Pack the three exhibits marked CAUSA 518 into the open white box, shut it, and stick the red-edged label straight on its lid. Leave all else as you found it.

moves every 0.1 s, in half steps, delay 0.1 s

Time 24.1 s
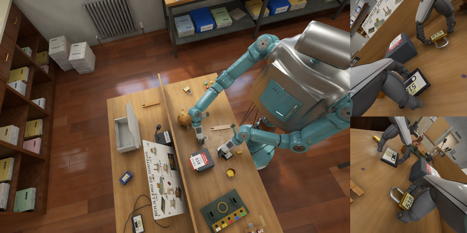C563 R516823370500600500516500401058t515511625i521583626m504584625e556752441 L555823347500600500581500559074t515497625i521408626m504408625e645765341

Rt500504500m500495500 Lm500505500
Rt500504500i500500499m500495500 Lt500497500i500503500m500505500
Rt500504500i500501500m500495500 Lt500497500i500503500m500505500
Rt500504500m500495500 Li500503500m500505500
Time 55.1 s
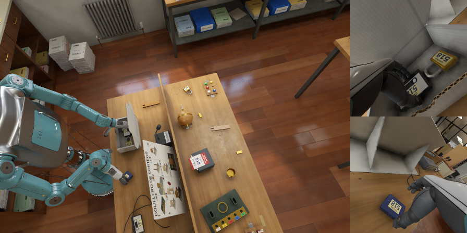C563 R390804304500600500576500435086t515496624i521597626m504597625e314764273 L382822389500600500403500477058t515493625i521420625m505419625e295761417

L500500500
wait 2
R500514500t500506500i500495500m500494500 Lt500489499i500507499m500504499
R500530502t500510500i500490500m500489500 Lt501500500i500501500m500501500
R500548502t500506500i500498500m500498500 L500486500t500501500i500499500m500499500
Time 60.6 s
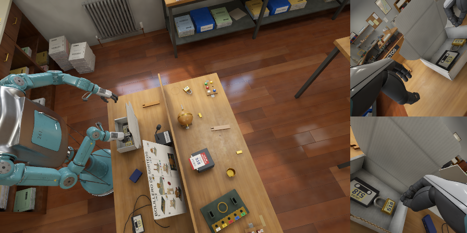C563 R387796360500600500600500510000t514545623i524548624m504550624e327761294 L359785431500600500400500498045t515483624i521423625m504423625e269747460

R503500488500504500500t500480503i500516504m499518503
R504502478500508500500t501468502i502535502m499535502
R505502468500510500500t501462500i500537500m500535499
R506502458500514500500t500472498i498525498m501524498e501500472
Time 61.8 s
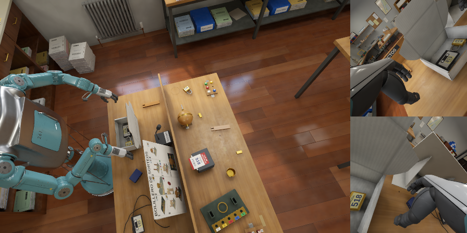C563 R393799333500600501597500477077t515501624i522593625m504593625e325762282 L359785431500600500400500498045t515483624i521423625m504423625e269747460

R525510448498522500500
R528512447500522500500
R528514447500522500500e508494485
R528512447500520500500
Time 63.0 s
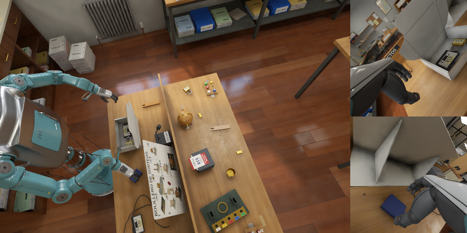C563 R406805308500600500583500444077t515501624i522593625m504593625e327760277 L359785431500600500400500498045t515483624i521423625m504423625e269747460

hold
hold
R500514500t500506500i500495500m500495500
R500530502
R500548502i500495500m500495500
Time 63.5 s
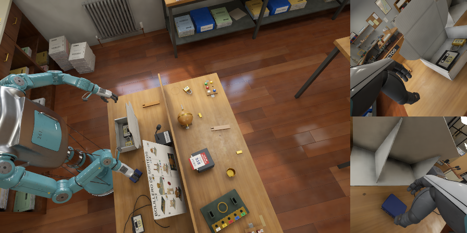C563 R406807308500600500583500444072t515503624i522590625m504591625e327760277 L359785431500600500400500498045t515483624i521423625m504423625e269747460

R500558502t500507500i499497500m500498500
R500560502t500501500i500499500m500499500
R500552502500500500500
R500538500
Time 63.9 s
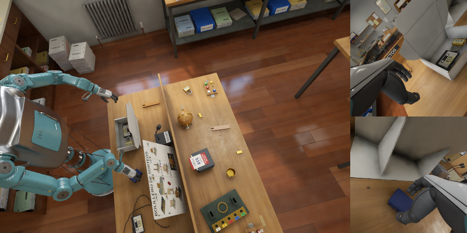C563 R406819308500600500583500444063t515509624i521587625m504587625e325761279 L359785431500600500400500498045t515483624i521423625m504423625e269747460

R502526498
R500514500
hold
hold
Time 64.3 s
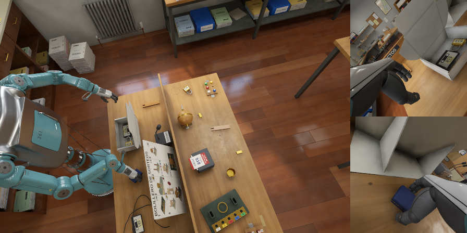C563 R406823308500600500583500444065t515508624i521587625m504587625e325761281 L359785431500600500400500498045t515483624i521423625m504423625e269747460

hold
R500500500t500504500i500497500m500497500
Rt500506500i500495500m500495500
hold
Rt500505500i500495500m500495500
Rt500504500i500495500m500495500
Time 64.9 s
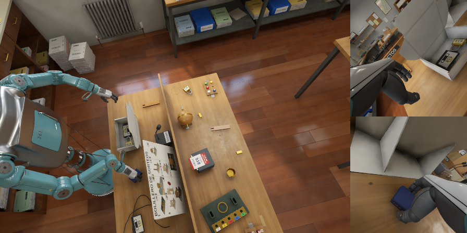C563 R406823308500600500583500444055t515513624i521583625m504583625e325761281 L359785431500600500400500498045t515483624i521423625m504423625e269747460

Rt500504500i500495500m500495500
Rt500499500i499500500m500501500
Rt500509500i499495500m500499500
Rt501518498i499490499m500496499
Rt502525496i500485498m500492499
R500498500m500492498
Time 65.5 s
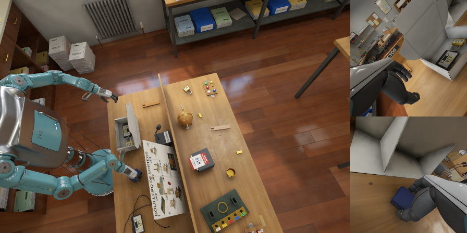C563 R406823308500600500583500444050t515516624i521580626m504581625e325761281 L359785431500600500400500498045t515483624i521423625m504423625e269747460

R500482500t502523495i500482497m500490498
R500460500e506494484
R502432500
R502410502t501524495
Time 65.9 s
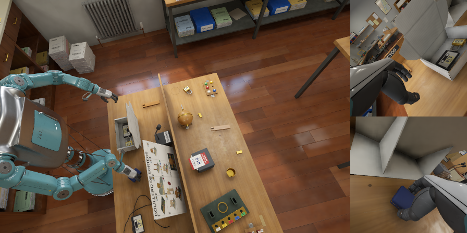C563 R406819308500600500583500444048t515516624i521579625m504580625e326761280 L359785431500600500400500498045t515483624i521423625m504423625e269747460

R494400516
R489406529500498500500
R483434547500484502500
R480466562500470502500
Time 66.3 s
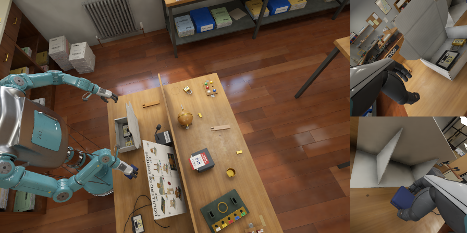C563 R405799311500600500583500445048t515516624i521579625m504580625e328759278 L359785431500600500400500498045t515483624i521423625m504423625e269747460

R472488580500464500500e503502512
R466500593500462500500e502502520
R464504599500462500500
R465502601500462500500
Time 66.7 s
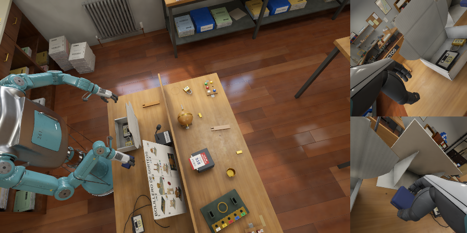C563 R399795328500600500594500467048t515516624i521579625m504580625e328760281 L359785430500600500400500498045t515483624i521423625m504423625e269747460

R465502601500462500500
R466502599502462500500
R466504595502464500500
R469504587500468500500e508496535
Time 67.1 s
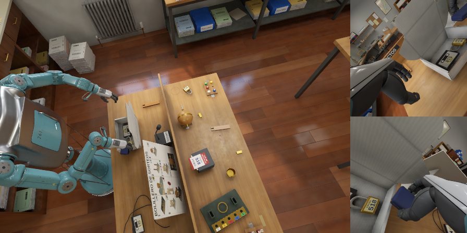C563 R392796349500600500600500495048t515516624i521579625m504580625e328760289 L359785431500600500400500498045t515483624i521423625m504423625e269747460

R475502568500476500500
R483500545500482500500
R492498523
hold
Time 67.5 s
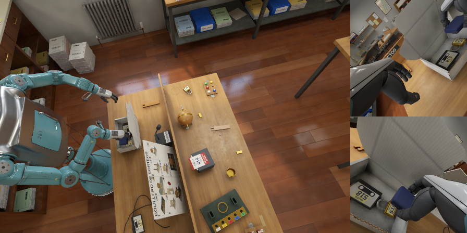C563 R386796364500600499599500514048t515516624i521579625m504580625e329760296 L359785431500600500400500498045t515483624i521423625m504423625e269747460

hold
R500500498502500502500
hold
R500500500500500500500
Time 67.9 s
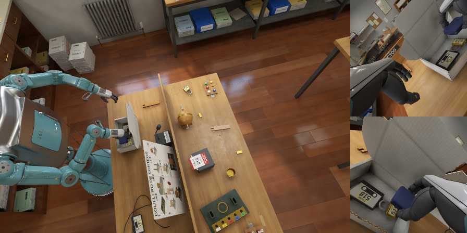C563 R386796365500600500599500515048t515516624i521579625m504580625e329760296 L359785431500600500400500498045t515483624i521423625m504423625e269747460

R500500502
R498504518500498500500
R494506536500496500500
R488510561500494500500
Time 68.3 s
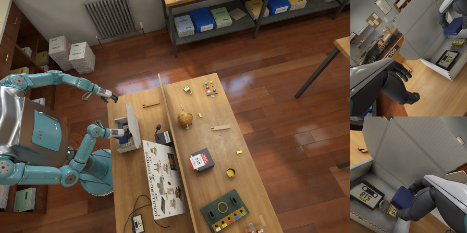C563 R386797366500600500599500516048t515516624i521579625m504580625e329759297 L359785431500600500400500498045t515483624i521423625m504423625e269747460

R482516581500492500500
R481526587500490498500e508480561
R484540577500490498500e521472546
R491560545e523474527
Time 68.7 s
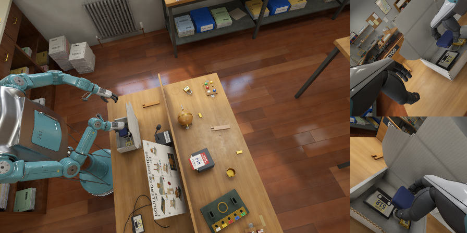C563 R383800382500600500598500521048t515516624i521579625m504580625e330757309 L359785431500600500400500498045t515483624i521423625m504423625e269747460

R496574516e517484512
R500566500e512488505
R500548498e510490505
R500534500e508492505
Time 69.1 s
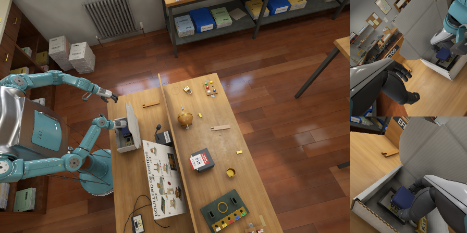C563 R382814388500600499597500524048t515516624i521579625m504580625e334752314 L359785431500600500400500498045t515483624i521423625m504423625e269747460

R500524500e506496505
R500512500
R500504498
hold
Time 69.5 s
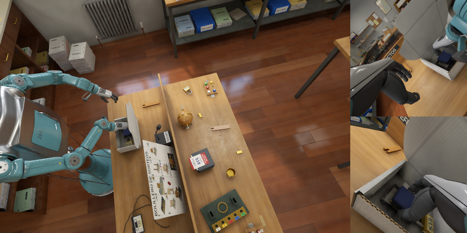C563 R382819388500600500597500524048t515516624i521579625m504580625e335751315 L359785431500600500400500498045t515483624i521423625m504423625e269747460

hold
Rt501518496i500488498m500493499 L503500492500496500500
R500498500t500506500i500496500m500498500 L504500484500492500500
R500484500t500499500i500501500m500501500e513492493 L504500480500492500500
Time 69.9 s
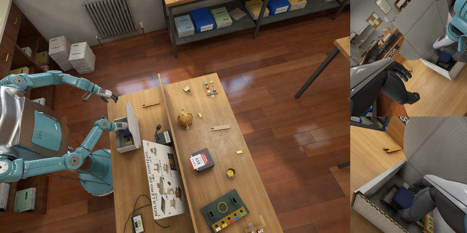C563 R382819388500600500597500524048t515516624i521579625m504580625e335751315 L359785431500600500400500497045t515483624i521423625m504423625e270748460

R500462500t500499500i500502500m500501500e524486486 L506500481500490498500
R502434500t500499500i500502500m500502500e528484481 L506500481500490500500
R500414498t500498500i500502500m500502500e529484477 L504500480500490500500
R500406484t500494500i500505500m500506500e530484467 L504500480500490500500
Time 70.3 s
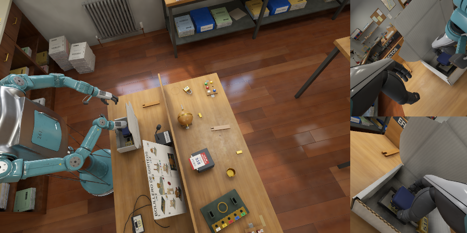C563 R382812388500600500597500523053t515514625i521581626m504582625e339749312 L361785426500600500401500489045t515483624i521423625m504423625e272751456

R502412464t500491500i500508500m500508500e529488453 L504500480500490500500
R503438434i500506500m500506500e523496430 L506500481500490500500
R501464408500500502500e509508410 L506500479500490500500
R503478396e498510399 L506500481500490500500
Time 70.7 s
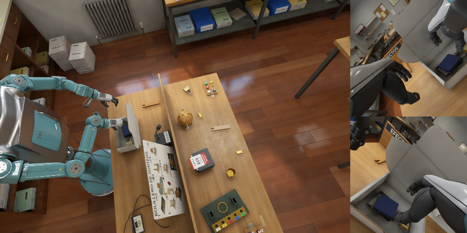C563 R382794380501600500597499524067t515506625i521588626m504589625e344747301 L361785422500600500402500482045t515483624i521423625m504423625e275754452

R503482394e496502399 L504500484500492500500
R503482396e496492399 L501500492
R502480398
R502482402
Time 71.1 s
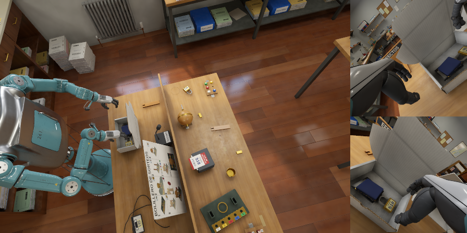C563 R382789358500600500597500524070t515504625i521589626m504589625e344747279 L362785419500600500403500477045t515483624i521423625m504423625e277755448

R501484410
R501488430
R501492454
R500496478
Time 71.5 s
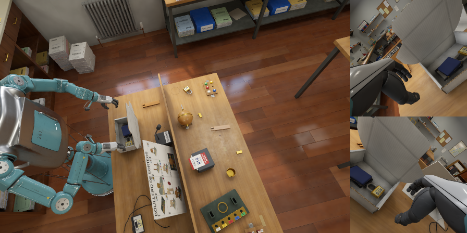C563 R382786339500600500597500524070t515504625i521589626m504589625e341743261 L362785418500600500403500477045t515483624i521423625m504423625e277755448

hold
hold
hold
R506500499502504498500t501505500i500495500m500494500 L504500502498494498500
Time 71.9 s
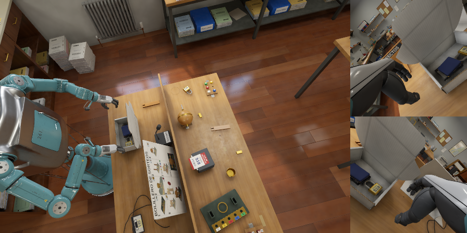C563 R382785336500600500597500524070t515504625i521589626m504589625e340743259 L362785419500600500403500477045t515483624i521423625m504423625e277755448

R513500495506510497500t501510500i500490500m500489500 L509500509496488496500
R519500490511520495500t500511500i500489500m500489500 L514500516495482491500
R525500489513526495500t500502500i500499500m500499500 L518498520491476487500
R529498487515528493500t500510499i499494499m500497499e494504497 L522498524489472487500
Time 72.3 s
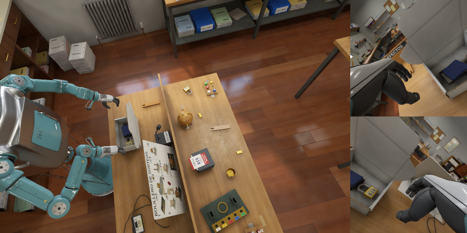C563 R386785335503600506599497513051t515513625i521579626m504579625e339743258 L365785421505600497406504467045t515483624i521423625m504423625e276756447

R531498487515530491500t500502500i500498500m500498500 L521498526489470487500
R531500487515530491500t500499500i500499500m500499500 L523498527489470485500
R531498487517530494500t500507499i500494500m500496500 L524498525489470485500
R531498487517530494500t500501500i500499500m500499500 L522500524489470487500
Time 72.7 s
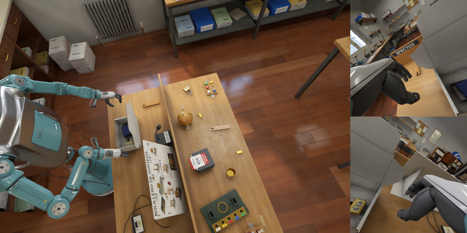C563 R393785332510598515599491491048t515515625i521578625m504578625e337745258 L370784426517598491416509446045t515483624i521423625m504423625e275759444

R533498487517530492500t500501500 L522500524489470487500
R531500487517530492500 L521498526489468485500
R531498489515530491500 L522498524489468485500
R529500489515532491500i500501500 L522500522489470485500
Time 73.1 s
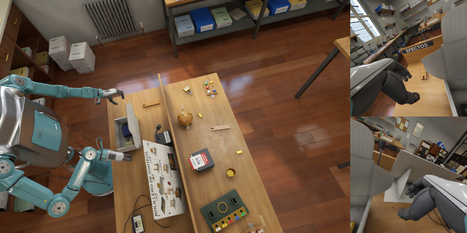C563 R400784330520595525594489467044t515518624i521576625m504577625e335748260 L375784431529595488432512428045t515483624i521423625m504423625e276761439

R529500489517532492500e496510516 L522500522489470485500
R527500491517530492500 L522500520489470487500
R527500493515530493500 L520500516489470487500e515506475
R529504495515530493500 L524502517491470485500
